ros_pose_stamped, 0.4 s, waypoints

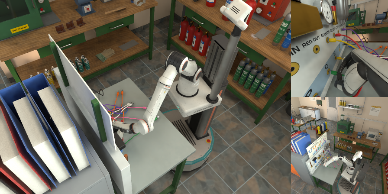R 733 180 68, 65 15 -74, 22 -97 0, 0, tips 25 55 155, 26 74 158, 9 64 89, -14 61 79, -32 60 72. Base. Camera 831 953 1409, -26 -58 -77, -92 39 1
pose: {position: {x: 0.7333, y: 0.1799, z: 0.0681}, orientation: {x: -0.928, y: -0.105, z: -0.355, w: 0.040}}
gripper: {position: 0.0000}
thumb: {thumb_x: 0.0246, thumb_y: 0.0551, thumb_z: 0.1545}
index: {index_x: 0.0264, index_y: 0.0738, index_z: 0.1577}
middle: {middle_x: 0.0094, middle_y: 0.0639, middle_z: 0.0888}
ring: {ring_x: -0.0144, ring_y: 0.0615, ring_z: 0.0793}
little: {little_x: -0.0316, little_y: 0.0595, little_z: 0.0719}
base: {forward: 0.0000, left: 0.0000, turn_left: 0.000}

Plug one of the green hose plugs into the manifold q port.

pose: {position: {x: 0.7428, y: 0.1818, z: 0.0688}, orientation: {x: -0.928, y: -0.105, z: -0.356, w: 0.040}}
thumb: {thumb_x: 0.0276, thumb_y: 0.0761, thumb_z: 0.1425}
index: {index_x: 0.0314, index_y: 0.0519, index_z: 0.1427}
middle: {middle_x: 0.0093, middle_y: 0.0639, middle_z: 0.0891}
ring: {ring_x: -0.0146, ring_y: 0.0617, ring_z: 0.0792}
little: {little_x: -0.0312, little_y: 0.0600, little_z: 0.0712}
base: {forward: 0.0001, left: 0.0000, turn_left: 0.000}
